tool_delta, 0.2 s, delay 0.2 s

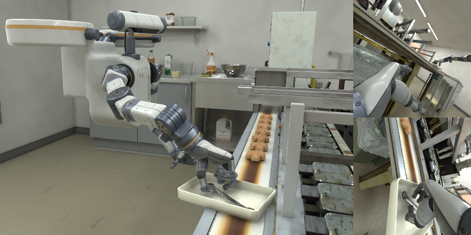R 114 350 766, 18 91 -38, 92 -2 38, 10, tips 18 29 106, 18 65 107, 7 44 73, -10 41 64, -22 40 58. L 37 513 1441, -29 13 -95, -84 44 32, 96, tips 15 12 123, 21 -106 124, 4 -106 125, -13 -107 122, -28 -104 102. Camera 1176, 0 21 98, 100 -2 0

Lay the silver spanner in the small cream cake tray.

R496496447500493501499t500500500i500500500m500500500r500499501l501499501 L500500500
